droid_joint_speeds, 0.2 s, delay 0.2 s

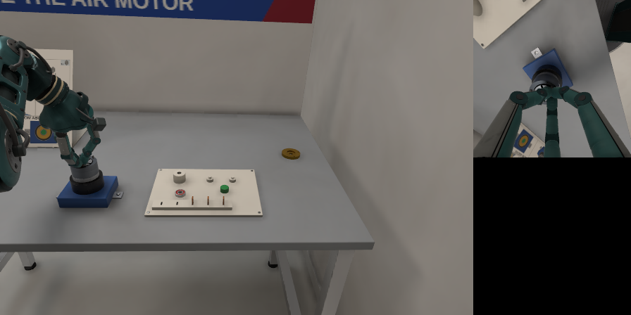R joints -51 -7 114 -40 -91 -106, 320 187 116, 8 9 -99, -89 45 -3, 0, tips 0 -8 152, 6 3 152, -8 5 153. Torso joints 826. Base. Camera -48 -414 485, 76 42 -49, 50 -86 4

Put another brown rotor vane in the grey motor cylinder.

[0.00, -0.01, 0.02, 0.00, 0.00, -0.01, 0.99, 0.000, -0.015, 0.005, 0.012, 0.006, 0.004, -0.017, 0.006, 0.004, 0.000, 0.000, 0.000, 0.00]
